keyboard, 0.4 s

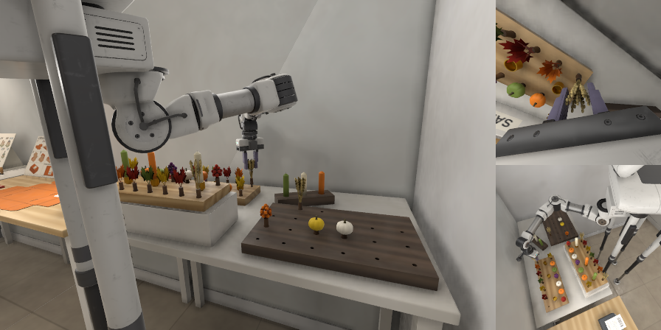R 1 254 1051, 0 100 -1, 93 1 38, 35. Base. Camera 382, -1 23 97, 100 5 0

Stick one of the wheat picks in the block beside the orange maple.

> f10 x5
